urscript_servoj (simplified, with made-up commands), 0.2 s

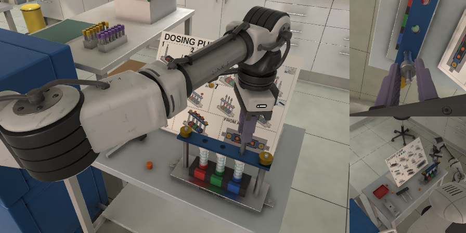R joints 85 98 -87 66 96 -97 40, 633 -496 188, -2 0 -100, 85 53 -1, 21. Torso joints 689. Base. Camera 167 -597 579, 68 41 -61, 50 -86 -1
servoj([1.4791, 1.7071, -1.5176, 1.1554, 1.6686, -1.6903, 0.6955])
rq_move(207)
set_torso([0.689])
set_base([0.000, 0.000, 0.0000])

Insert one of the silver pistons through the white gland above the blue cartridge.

servoj([1.4831, 1.7008, -1.5460, 1.1653, 1.6750, -1.6610, 0.6980])
rq_move(227)
